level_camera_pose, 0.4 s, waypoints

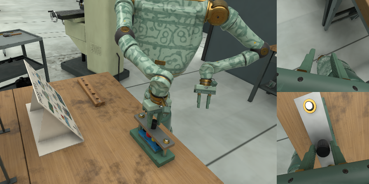R 112 562 668, -2 100 -1, -88 -2 -48, 36. L 419 634 931, -2 88 -47, -100 1 7, 39. Base. Camera 699, 4 52 85, 100 -8 0
R528640417498600499412498452036 L605659483498588453400501507039 B500500500

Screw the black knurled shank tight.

R528640417498600499405499532024
